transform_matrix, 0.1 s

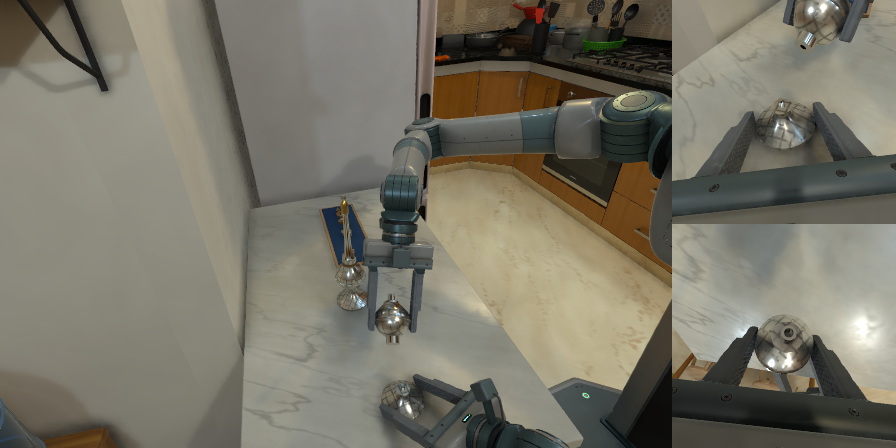R 591 -233 92, 28 37 -88, -93 34 -15, 71. L 620 -129 17, 29 -84 -46, -95 -32 0, 78. Base. Camera 823 232 667, -24 -81 -54, -94 34 -9
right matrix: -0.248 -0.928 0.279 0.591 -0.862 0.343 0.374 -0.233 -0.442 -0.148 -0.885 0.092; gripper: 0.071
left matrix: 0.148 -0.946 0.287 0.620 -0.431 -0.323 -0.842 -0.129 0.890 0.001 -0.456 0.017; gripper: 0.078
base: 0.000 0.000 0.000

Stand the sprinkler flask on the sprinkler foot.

right matrix: -0.071 -0.957 0.283 0.591 -0.929 0.167 0.330 -0.219 -0.363 -0.239 -0.900 0.101; gripper: 0.061
left matrix: 0.146 -0.947 0.288 0.620 -0.432 -0.323 -0.842 -0.128 0.890 -0.002 -0.456 0.017; gripper: 0.068
